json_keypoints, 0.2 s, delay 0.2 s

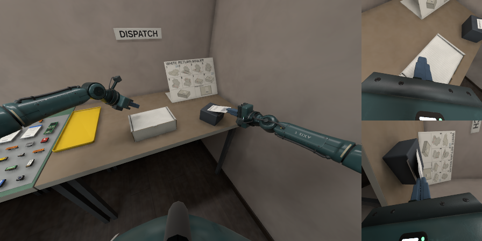R 666 -277 925, 86 45 -24, 17 20 97, 0. L 666 222 960, 59 -45 -67, -60 -80 1, 0. Base. Head -1 38. Camera 116 -1 1289, 79 -1 -62, -2 -100 0
{"right": {"points": [563.1, -330.2, 954.4, 664.7, -278.6, 915.5, 668.1, -274.6, 934.9]}, "left": {"points": [595.3, 276.2, 1039.9, 660.5, 214.4, 959.7, 672.4, 230.4, 959.6]}, "base": [0.0, 0.0, 0.000], "head": [-0.017, 0.663]}

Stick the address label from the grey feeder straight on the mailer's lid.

{"right": {"points": [551.3, -314.9, 998.1, 653.7, -265.7, 958.0, 657.3, -261.8, 977.3]}, "left": {"points": [595.2, 276.1, 1040.2, 659.4, 213.0, 960.0, 673.4, 231.7, 959.8]}, "base": [-0.1, 0.0, 0.000]}
